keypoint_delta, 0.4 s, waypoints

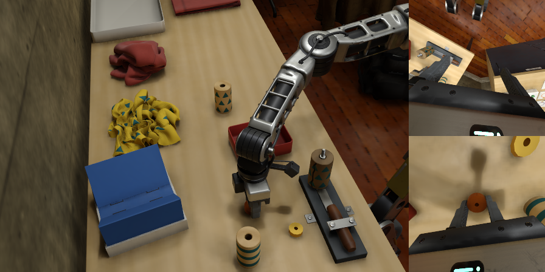R 54 830 588, 0 100 0, 17 0 -99, 39. L 450 493 457, 0 100 0, 47 0 -88, 110. Base. Camera 846, -5 71 71, 100 7 0

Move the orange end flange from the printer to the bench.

R500501500494500531505500470 L500500500 B500500500
